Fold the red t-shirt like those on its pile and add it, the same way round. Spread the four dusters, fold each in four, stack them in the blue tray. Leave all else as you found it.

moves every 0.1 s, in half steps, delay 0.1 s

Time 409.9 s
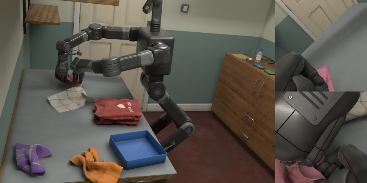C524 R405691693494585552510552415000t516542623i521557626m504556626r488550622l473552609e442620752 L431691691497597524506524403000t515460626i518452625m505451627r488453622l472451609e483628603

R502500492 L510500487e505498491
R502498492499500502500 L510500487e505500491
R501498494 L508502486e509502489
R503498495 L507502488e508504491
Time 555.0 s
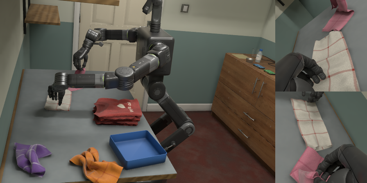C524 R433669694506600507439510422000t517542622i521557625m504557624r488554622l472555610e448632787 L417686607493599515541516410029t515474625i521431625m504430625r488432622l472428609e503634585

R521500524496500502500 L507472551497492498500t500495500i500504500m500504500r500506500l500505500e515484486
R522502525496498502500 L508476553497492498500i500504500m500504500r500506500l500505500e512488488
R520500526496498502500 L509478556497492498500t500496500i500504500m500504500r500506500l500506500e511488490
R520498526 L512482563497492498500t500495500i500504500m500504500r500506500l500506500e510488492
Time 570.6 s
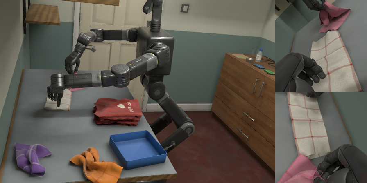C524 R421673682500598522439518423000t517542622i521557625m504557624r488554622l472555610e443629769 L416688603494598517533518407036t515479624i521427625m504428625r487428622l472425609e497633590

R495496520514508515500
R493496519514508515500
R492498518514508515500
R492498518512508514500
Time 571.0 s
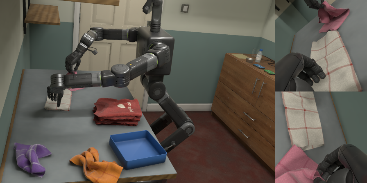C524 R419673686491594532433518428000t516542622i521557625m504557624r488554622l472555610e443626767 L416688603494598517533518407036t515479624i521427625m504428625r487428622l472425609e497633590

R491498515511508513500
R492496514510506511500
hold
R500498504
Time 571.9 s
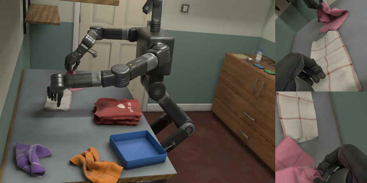C524 R417673689486591539429518432000t516542622i521557625m504557624r488554622l472555610e442625766 L416688603494598517533518407036t515479624i521427625m504428625r487428622l472425609e497633590

R521488512491498499500 L504482533497494498500
R528484519489496498500 L507476544496492500500t500495500i500505500m500505500r500506500l500504500e526486476
R531482518488496497500 L508474549497492501500t500496500i500505500m500505500r500506500l500505500e525482478
R533482519486496496500 L509474552498490499500t500496500i500505500m500505500r500506500l500505500
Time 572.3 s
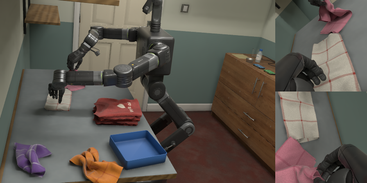C524 R422670691486594532431514429000t516542622i521557625m504557624r488554622l472555610e443625772 L417684610494599514538515409025t515473624i521433625m504434625r487435622l472430609e502631585

R533484519484496495500 L511476555497490498500t500496500i500505500m500505500r500506500l500505500
R534488520484494495500 L514480559496490500500t500496500i500505500m500505500r500506499l500506500
R536490521484494495500 L514484562496488500500t500496500i500505500m500505500r500506500l500506500
R535494523487496495500 L518488564498488499500t499496500i500505500m500505500r500506500l500506500
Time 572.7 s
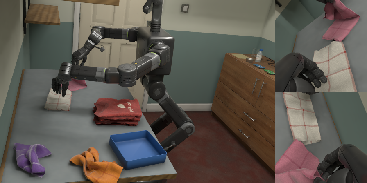C524 R428668694488597522433508426000t517542622i521557625m504557624r488554622l472555610e445626779 L419681620494599511544512411015t516469624i521439625m504439625r487442622l472436610e505629583

R534498525490498494500 L523494563499490497500t499496500i500505500m500505500r500505500l500506500
R534502525491498495500e513502538 L529498566499492497500t500496500i500505500m500505500r500505500l500506500
R534504529493496496500 L532500568500492496500t500495500i500506500m500506500l501506500e510486492
R532504533493496496500 L536500568500490496500t500495500i500506500m500505500
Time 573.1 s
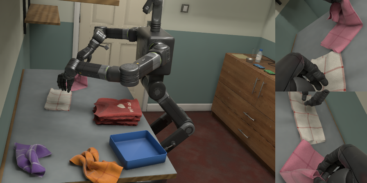C524 R436668699490599514435505424000t517542622i521557625m504557624r488554622l472555610e449628789 L425680634496599510551510415003t515463624i521446626m504446626r487449622l472445610e508627580

R532506533491498495500t500507498 L538498569501490498500t500495500
R529506533491498495500 L538498569501492498500t500495500
R527508532491498495500 L537500566500492496500t501495498i500504498m500502499
R524510530491498495500m501497499r500499500l500499500 L535502567500490496500t501490497i500506498m501503499
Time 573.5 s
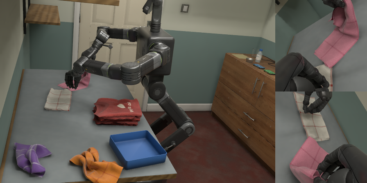C524 R442670705493599508437502423000t517542622i521557625m504557625r488554622l472555610e453630799 L432681648497599510557509418000t515459625i521449626m504450625r487449622l473447610e509624579

R522512529491498495500t500507497 L532502568500490496500t501490496
R521512527493496496500 L528502567501492498500t500496499i499503499m500501500
R521514524494496499500m500496499 L523504567501492498500t500498500i499503499m500500499e475490515
R519518523494498499500 L519508562502492497500t500498499e470492519
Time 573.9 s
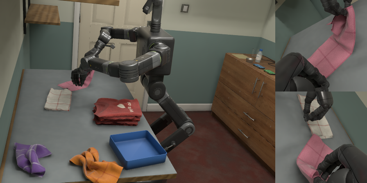C524 R446673710496600503438499421000t517542622i521557625m504557625r488553622l472555610e459631807 L438682661499600510562508422000t515459624i521449626m504451625r487449622l473447610e505623581

R518522520495498497500 L514510562502492497500
R515524518497498498500 L514514559504494498500
R514526515497498498500 L513516557504494498500t501496499
R512526514496498500500 L510516550504494498500
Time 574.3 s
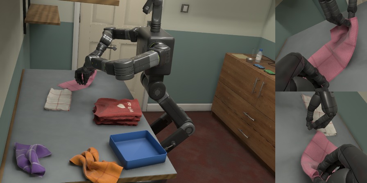C524 R449678714497600499439498420000t517542622i521557625m504556625r488553622l472554610e464633813 L441685674501599512566508425000t515459624i521449626m504450625r487449622l473447610e499624586

R513526513 L507516546501494498500
R510524511498498499500 L507516544501494498500
R508520510498498499500 L505512538m500501500
R506512506 L503506523
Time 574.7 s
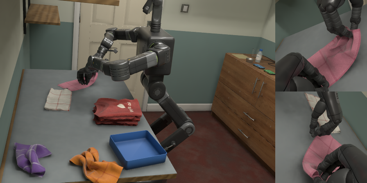C524 R451683716498600497441497420000t517542622i521557625m504556625r488553622l472554610e468635816 L442688683502599513569508428000t515458624i521449626m504450625r487449622l473447610e494628591

R503504502
hold
hold
hold
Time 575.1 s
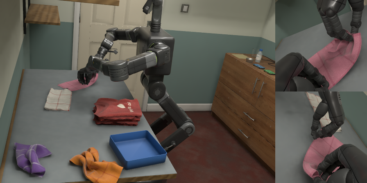C524 R451684716498600497441497420000t517542622i521557625m504556625r488553622l472554610e469635816 L442688684502599513569508428000t515458624i521449626m504450625r487449622l473447610e493628591

hold
R502496497 L502500497
L503500495
R502498497
hold
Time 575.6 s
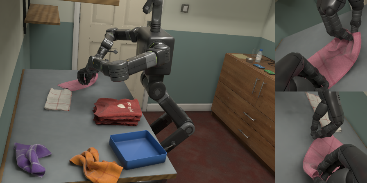C524 R451684716498600497441497420000t517542622i521557625m504556625r488553622l472554610e468635816 L442689683502599513569508428000t515458624i521449626m504450625r487449622l473447610e494628591

hold
hold
Lt500497499
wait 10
L496500507
L489502514
L485506517502498501500
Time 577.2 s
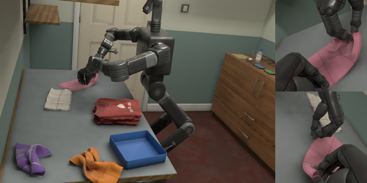C524 R451684716498600497441497420000t517542622i521557625m504556625r488553622l472554610e468635816 L441689684502599513569508428000t515459624i521449626m504450625r487449622l473447610e493629592

L485510517
L490514513e486506515
L494518510
L497520505
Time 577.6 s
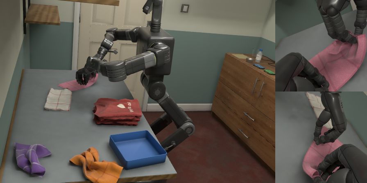C524 R451684716498600497441497420000t517542622i521557625m504556625r488553622l472554610e468636816 L438692687501599513569509428000t515459624i521449626m504450625r487449622l473447610e490630595

L499518502
L500510500
hold
hold
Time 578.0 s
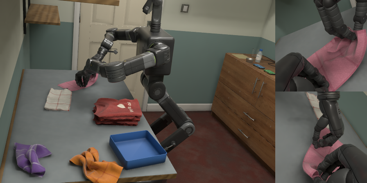C524 R451684716498600497441497420000t517542622i521557625m504556625r488553622l472554610e468636816 L438695688501599513569509428000t515459624i521449626m504450625r487449622l473447610e490632596

L503498499
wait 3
L503500499
hold
L503500499
L502500501
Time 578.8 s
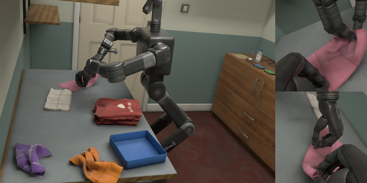C524 R451684716498600497441497420000t517542622i521557625m504556625r488553622l472554610e468636816 L438695688501599513569509428000t515459624i521449626m504450625r487449622l473447610e490632596

hold
Lt501493498i499507498m500503500r500504500l500504500
Lt502485494i499511495m500505498
Lt503479491i499514494m500506497
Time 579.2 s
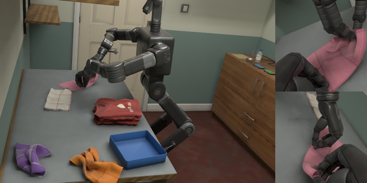C524 R451684716498600497441497420000t517542622i521557625m504556625r488553622l472554610e468636816 L438695688501599513569509428000t515459624i521449626m504451625r487450622l473448610e490632596

hold
Lt504479491m501505497
Lm501505498
R501492498
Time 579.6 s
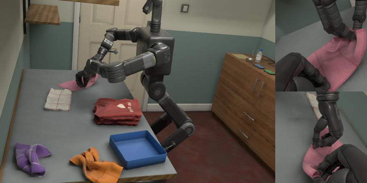C524 R451684716498600497441497420000t517542622i521557625m504556625r488553622l472554610e468636816 L438695688501599513569509428000t514456623i524452625m504452625r487453622l473451610e490632596

R502482497
R501472494 Lt503482492
R499466490501502498500
R496464486e481482484
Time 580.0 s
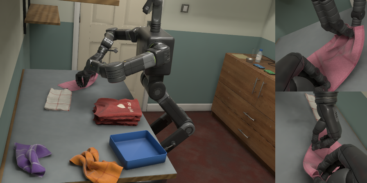C524 R451681715498600497441497420000t517542622i521557625m504556625r488553622l472554610e468635815 L438695688501599513569509428000t514455623i524452625m504452625r487453622l473451610e490632596

R494462483501502498500
R492464482501502498500
R487466478501506498500
R481466473501508498500
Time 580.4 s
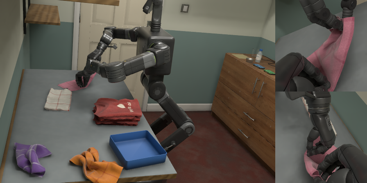C524 R449674712499600498439498421000t517542622i521557625m504556625r488553622l472554610e462631810 L438695688501599513569509428000t514455623i524452625m504452625r487453622l473451610e490632596

R477470468499508497500
R476472465499508497500
R475478464501508498500
R475480464503508499500
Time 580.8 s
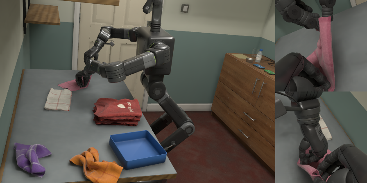C524 R444668706501600498434499425000t517542622i521557625m504556625r488553622l472554610e456630802 L438695688501599513569509428000t514455623i524452625m504452625r487453622l473451610e490632596

R476486465503508499500
R477488468503508499500
R479490469504506500500
R480492472504506500500
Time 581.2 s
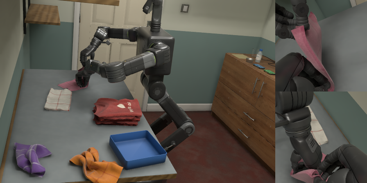C524 R438666699502600500430502428000t517542622i521557625m504556625r488553622l472554610e451629793 L438695688501599513569509428000t514455623i524452625m504452625r487453622l473451610e490632596

R483494474503506502500
R486496480502504501500
hold
R499498497
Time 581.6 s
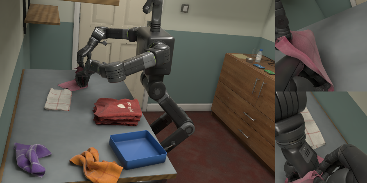C524 R435665694502600503428503431000t517542622i521557625m504556625r488553622l472554610e448629788 L438695688501599514569509428000t514455623i524452625m504452625r487453622l473451610e490632596

hold
hold
Rt500508497
hold
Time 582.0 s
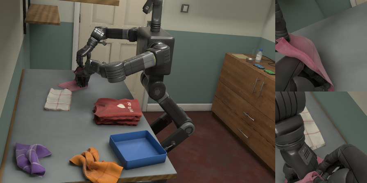C524 R435665694502600502428503431000t517542622i521557625m504556625r488553622l472554610e448629788 L438695688501599514569509428000t514455623i524452625m504452625r487453622l473451610e490632596

hold
hold
hold
hold
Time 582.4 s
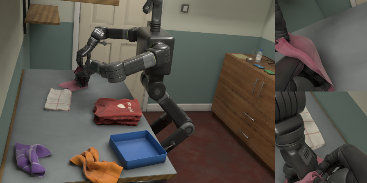C524 R435665694502600502428503431000t517542622i521557625m504556625r488553622l472554610e448629788 L438695688501599514569509428000t514455623i524452625m504452625r487453622l473451610e490632596

hold
hold
hold
hold
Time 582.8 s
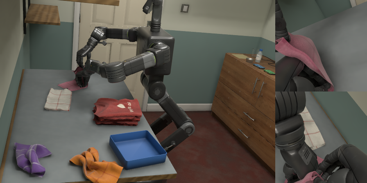C524 R435665694502600502428503431000t517542622i521557625m504556625r488553622l472554610e448629788 L438695688501599514569509428000t514455623i524452625m504452625r487453622l473451610e490632596

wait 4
R499500497
R498504496e498496496
R496508495
R499508495 L501498498
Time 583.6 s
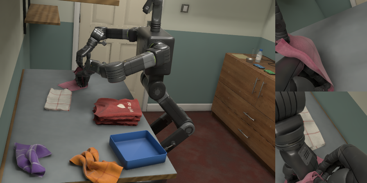C524 R434666694502600502428503431000t517542622i521557625m504556625r488553622l472554610e448629788 L438695688501599514569509428000t514455623i524452625m504452625r487453622l473451610e490632596

R499504497 L502490492
L507482483
R502498501500502500500 L519474467
R503498499 L530470453
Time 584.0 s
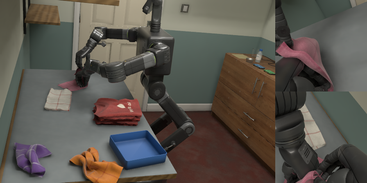C524 R434667693502600502428503431000t517542622i521557625m504557625r488553622l472554610e448629788 L439694686501599514569509428000t514455623i524452625m504452625r487453622l473451610e492630593

L532470447500502500500m501506497
L528474449499504502500
L521476452499506502500
R500498500 L516478454497506501500m500505497
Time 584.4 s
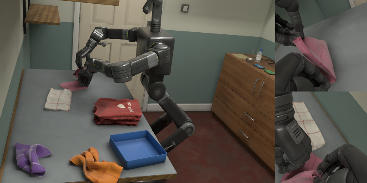C524 R434667693502600502427503431000t517542622i521557625m504557625r488553622l472554610e448629787 L444688675501599513568509427000t515455623i524452625m504452625r487453622l473451610e501626585

R497498494503504502500 L515480455497506501500t502491496i497505498m500498499r499494500l498495501e534474474
R493500489505508503500 L513482454496506502500t501509501i498491501m500486501r499485501l498484501e537478473
R490500482508512502500 L511484453498508503500t500522501i499478501m499478500r500477500l500480500e538486476
R488504481510514503500 L510488452499510502500t500523501i500481500m500482501r500483500l500481499e537490477
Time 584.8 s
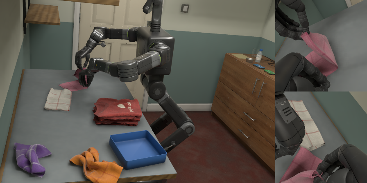C524 R433667692501600504426504433000t517542622i521557625m504557625r488553622l472554610e447629785 L446685667500599512565509425000t515456623i523449626m504448625r487447622l471445610e506623581

R487502478510516503500 L505488452499512502500t500516501i499484500m500487500r501492499l501489499e532490482
R487504478511516504500 L503488451498512503500i498494499r501494499l501494499
R487504478512514507500 L500488449498512503500
R485506477514514508500 L497490450498512503500
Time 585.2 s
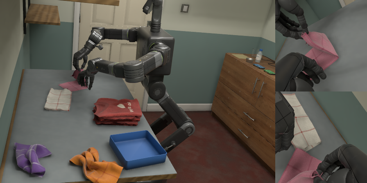C524 R429669687500599512418507443000t517542622i521557625m504557625r488553622l472554610e444627773 L447682656498599511558510419036t515479625i521428626m504428625r488429621l472426609e515621576

R484508479514514508500 L493490449499512502500l500499500
R486510480515512509500 L489492447499512502500
R487510483513510510500 L487492448498512503500
R490510485511510509500 L484494449498512503500
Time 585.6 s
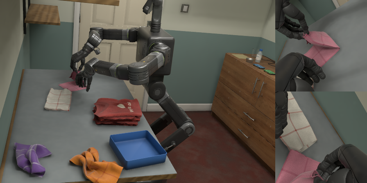C524 R426671683496597523413508451000t517542622i521557625m504557625r488553622l472554610e442626762 L445681644497599510551510414036t515479625i521428625m504427625r488427621l473425609e519622574

R491508488511508509500 L481496449498512503500
R493506489510506506500 L480496451500512504500
R496502495505504503500 L488496470
hold
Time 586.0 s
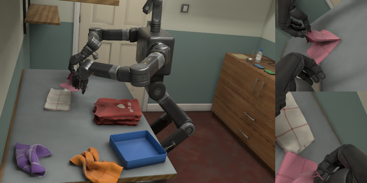C524 R424672680493595530410507457000t517542622i521557625m504557625r488553622l472554610e442626756 L441680634495599510543511411036t515479625i521428625m504427625r488427621l473425609e520624574

hold
L501496503
hold
hold
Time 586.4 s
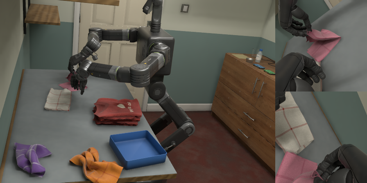C524 R424673681493595530410507457000t517542622i521557625m504557625r488553622l472554610e442626756 L441680634495599510543511410036t515479625i521428625m504427625r488427621l473425609e520624574

hold
R501500503 L500498504
hold
hold
R502498504
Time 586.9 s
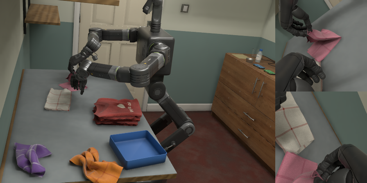C524 R424673680493595530410507457000t517542622i521557625m504557625r488553622l472554610e442626756 L441680634495599510543511410036t515479625i521428625m504427625r488427621l473425609e520624574

hold
hold
R496502495503498499500
R488508488505496499500
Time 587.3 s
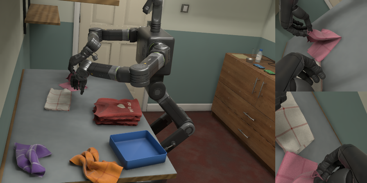C524 R424673681493595530410507457000t517542622i521557625m504557625r488553622l472554610e442626756 L441680634495599510543511410036t515479625i521428625m504427625r488427621l473425609e520624574

R485514482508494498500
R484518479508492498500
R486522480506488497500
R488522481505486496500
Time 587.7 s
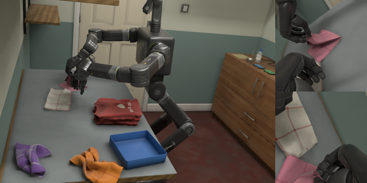C524 R420677676493593536413512452000t517542622i521557625m504557625r488553622l472554610e443627750 L441680634495599510543511410036t515479625i521428625m504427625r488427621l473425609e520624574

R491524483503486495500
R493524484503488495500
R495524488502488497500
R496518491501490498500
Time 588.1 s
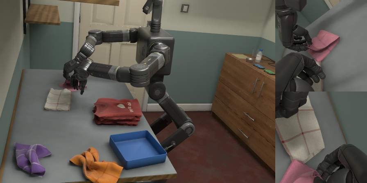C524 R418682673494592538418516446000t517542622i521557625m504557625r488553622l472554610e443629748 L441680634495599510543511410036t515479625i521428625m504427625r488427621l473425609e520624574

R498510496
R500502500
hold
hold
hold
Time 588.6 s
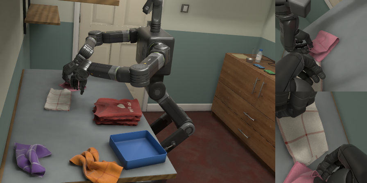C524 R418684672493592538420517443000t517542622i521557625m504557625r488553622l472554610e444630747 L441680634495599510543511410036t515479625i521428625m504427625r488427621l473425609e520624574

hold
R501496503
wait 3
R501506498498496496500e500498500
R499516495496492491500
R498522492494490487500
R500524493492490486500
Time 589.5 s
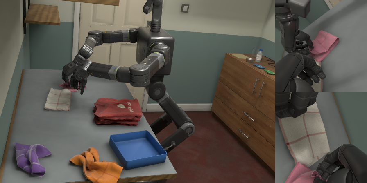C524 R418686671495593536422519440000t517542622i521557625m504557625r488553622l472554610e444631748 L441680634495599510543511410036t515479625i521428625m504427625r488427621l473425609e520624574

R500522496489492484500
R501520498489494484500
R502516501490496485500
R502510501491498488500
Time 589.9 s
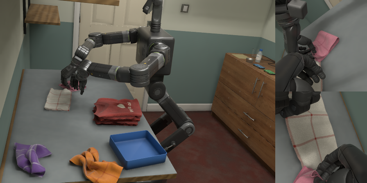C524 R418691669504596529428523434000t517542622i521557625m504556625r488553622l472554610e444635750 L441680634495599510543511410036t515479625i521428625m504427625r488427621l473425609e520624574

R499504502
hold
hold
hold
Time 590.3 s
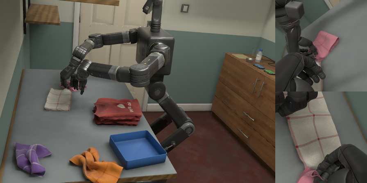C524 R418692669508596526429524433000t517542622i521557625m504556625r488553622l472554610e444636751 L441680634495599510543511410036t515479625i521428625m504427625r488427621l473425609e520624574

R501498498496498500500t500506498m500497499l500501500 L497498494
R499496495492496502500t499500500i500498499m500500499r499504500l500504500 L492498486500502500500
R493496491487496506500t499492502i500503501m500504500r500508500l500506500 L488498481e492494502
R490496489483498509500t498491502i500504501r500508500l500506500 L486498480e491498504
R490498494481500509500t499487502i500509501m500508501r500509500l500507500 L484498476e491502504
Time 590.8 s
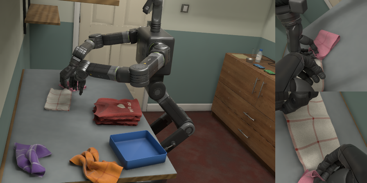C524 R416692667505598520430518430005t516538623i521558625m504558625r488558621l472559609e444637753 L439680630496599510542511410036t515479625i521428625m504427625r488427621l473425609e519623574

R493496496478502510500t499495501i500503500m500503500r500503500 L483500474500502500500e491504504
R495496497475502511500t500493500i500506500m500506500r500507500l500508500 L481500473
R491492495475500511500t500499500i500501500m500501500r500502500l500503500 L480498472501502503500
R490492494476500509500t500494500i500507500m500506500r500507500l500507500 L480498472
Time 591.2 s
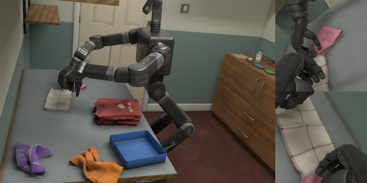C524 R415692665499600507429504430019t515530625i521563625m504564625r488564622l472566610e445640758 L435681625496599511542511410036t515479625i521428625m504427625r488427621l473425609e517624575

R490492494479500508500t500498500i500502500m500502500r500501500l500502500 L479500469502502501500
R492490493484500507500t500494500i500505500m500506500r500505500l500506500 L478500471
R494486494490500506500t500496500 L478500471500502500500
R495478497495500504500m500503500e497488501 L478502471499502502500
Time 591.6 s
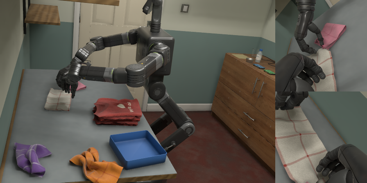C524 R412691663493599493429490430028t515525624i521568626m504568625r488569622l472571610e446643762 L431681619495599512540513409036t515479625i521428625m504427625r488427621l473425609e515626576

R497468501 L476502470501502503500
R504456505 L478504471502502501500
R512454512 L477506472502502501500
R518464525499498502500 L479508473
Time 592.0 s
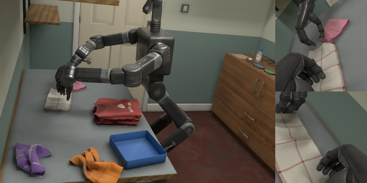C524 R412684663491599491430487430034t515522624i521571626m504571625r488572622l472574610e445639763 L425682612495599513539514409036t515479625i521428625m504427625r488427621l473425609e509628580

R523482539 L478508475502502501500
R529494552497498501500 L479510476
R534494557497498501500 L480510479
R536494561497496501500 L483510478499502502500
